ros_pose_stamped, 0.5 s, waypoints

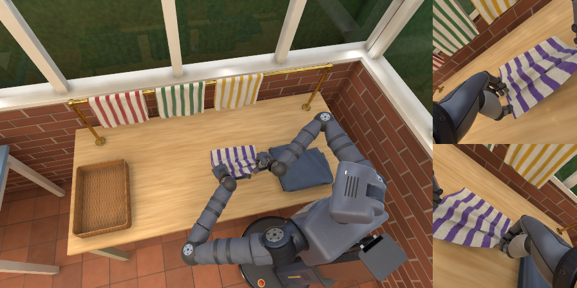R 443 -10 87, 8 7 -99, 95 -31 6, 0, tips 14 37 125, 17 52 126, 5 48 125, -13 47 122, -27 49 109. L 487 176 68, 5 -7 -100, -97 22 -6, 29, tips 14 -25 124, 21 -69 126, 4 -68 126, -12 -67 121, -28 -69 110. Base. Camera 99 494 1273, 41 -28 -87, -51 -86 3
right_pose: {position: {x: 0.4426, y: -0.0097, z: 0.0872}, orientation: {x: -0.808, y: -0.587, z: -0.052, w: 0.003}}
right_gripper: {position: 0.0000}
right_thumb: {thumb_x: 0.0135, thumb_y: 0.0369, thumb_z: 0.1249}
right_index: {index_x: 0.0169, index_y: 0.0517, index_z: 0.1257}
right_middle: {middle_x: 0.0048, middle_y: 0.0480, middle_z: 0.1254}
right_ring: {ring_x: -0.0128, ring_y: 0.0466, ring_z: 0.1219}
right_little: {little_x: -0.0272, little_y: 0.0493, little_z: 0.1093}
left_pose: {position: {x: 0.4865, y: 0.1762, z: 0.0675}, orientation: {x: 0.621, y: -0.783, z: 0.044, w: 0.005}}
left_gripper: {position: 0.0285}
left_thumb: {thumb_x: 0.0143, thumb_y: -0.0248, thumb_z: 0.1244}
left_index: {index_x: 0.0214, index_y: -0.0686, index_z: 0.1261}
left_middle: {middle_x: 0.0044, middle_y: -0.0680, middle_z: 0.1255}
left_ring: {ring_x: -0.0124, ring_y: -0.0674, ring_z: 0.1212}
left_little: {little_x: -0.0277, little_y: -0.0693, little_z: 0.1096}
base: {forward: 0.0000, left: 0.0000, turn_left: 0.000}

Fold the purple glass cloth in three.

right_thumb: {thumb_x: 0.0174, thumb_y: 0.0615, thumb_z: 0.1154}
right_index: {index_x: 0.0192, index_y: 0.0369, index_z: 0.1198}
right_middle: {middle_x: 0.0050, middle_y: 0.0419, middle_z: 0.1224}
right_little: {little_x: -0.0271, little_y: 0.0492, little_z: 0.1093}
left_pose: {position: {x: 0.4769, y: 0.1708, z: 0.0394}, orientation: {x: 0.654, y: -0.756, z: 0.040, w: -0.013}}
left_gripper: {position: 0.0286}
left_thumb: {thumb_x: 0.0152, thumb_y: -0.0250, thumb_z: 0.1245}
left_index: {index_x: 0.0215, index_y: -0.0684, index_z: 0.1253}
left_middle: {middle_x: 0.0044, middle_y: -0.0686, middle_z: 0.1255}
left_ring: {ring_x: -0.0124, ring_y: -0.0690, ring_z: 0.1217}
left_little: {little_x: -0.0272, little_y: -0.0713, little_z: 0.1096}
